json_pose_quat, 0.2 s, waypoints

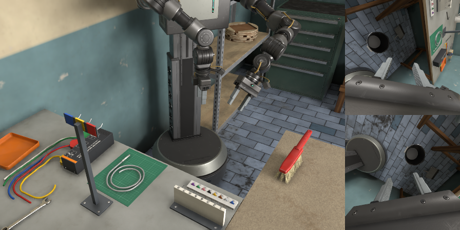R 527 -119 116, 0 0 -100, 100 -7 0, 57. L 640 -3 124, 21 -61 -76, -5 -79 62, 56. Base. Camera 1669 -555 839, -80 21 -56, 27 96 -2
{"right": {"position": [0.527, -0.119, 0.116], "rotation": [0.000, 0.731, 0.682, -0.001], "gripper": 0.057}, "left": {"position": [0.640, -0.003, 0.124], "rotation": [0.328, 0.938, 0.011, 0.111], "gripper": 0.056}, "base": [0.000, 0.000, 0.000]}

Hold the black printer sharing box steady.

{"right": {"position": [0.527, -0.119, 0.117]}, "left": {"position": [0.640, -0.004, 0.124], "rotation": [0.328, 0.938, 0.007, 0.109]}, "base": [0.000, 0.000, -0.125]}
